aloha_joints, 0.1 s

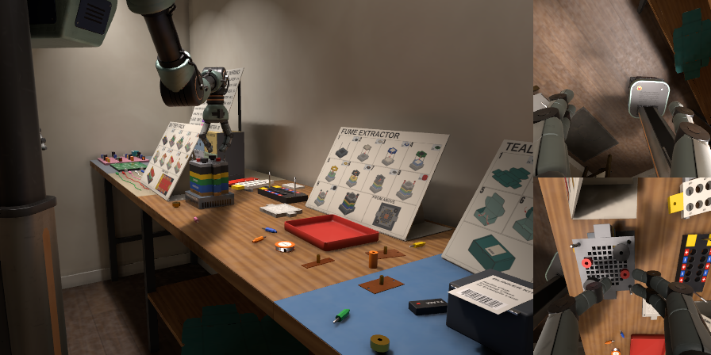R joints 33 2 70 2 -103 50, 586 -253 196, 0 0 -100, 63 -77 0, 28, tips 0 -23 145, 12 22 146, -12 22 146. L joints -5 24 123 27 -115 105, 367 309 222, 0 0 -100, 0 -100 0, 126, tips 0 75 145, 12 -74 147, -12 -74 147. Torso joints 891. Base. Camera -797 -615 350, 97 13 -18, 14 -99 0
[-0.089, 0.425, 2.153, 0.472, -2.009, 1.824, 1.00, 0.000, 0.075, 0.145, 0.012, -0.074, 0.147, -0.012, -0.074, 0.147, 0.575, 0.034, 1.230, 0.030, -1.801, 0.872, 0.22, 0.000, -0.023, 0.145, 0.012, 0.022, 0.146, -0.012, 0.022, 0.146, 0.891, 0.000, 0.000, 0.000]

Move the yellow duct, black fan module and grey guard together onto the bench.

[-0.089, 0.426, 2.153, 0.473, -2.009, 1.825, 1.00, 0.000, 0.075, 0.145, 0.012, -0.074, 0.147, -0.012, -0.074, 0.147, 0.563, -0.005, 1.278, -0.004, -1.840, 0.885, 0.39, 0.000, -0.034, 0.145, 0.012, 0.033, 0.146, -0.012, 0.033, 0.146, 0.891, 0.000, 0.000, 0.000]
